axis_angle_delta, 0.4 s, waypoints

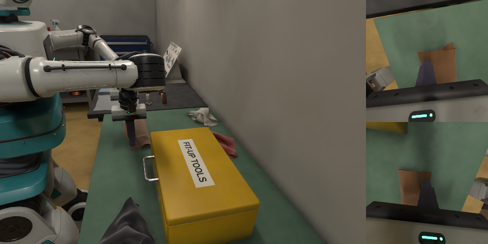R 361 3 14, 0 0 -100, -98 21 0, 0. L 386 200 20, 0 0 -100, 98 -21 0, 0. Base. Camera 215 -765 511, 40 79 -46, 90 -43 3

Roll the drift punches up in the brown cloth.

right position: -0.6 0.1 -0.2; rotation: -0.27 0.85 0.45 0.1; gripper: 0.1
left position: -0.9 0.2 -0.7; rotation: 0.61 0.49 -0.63 0.1
base: 0.0 0.0 0.0
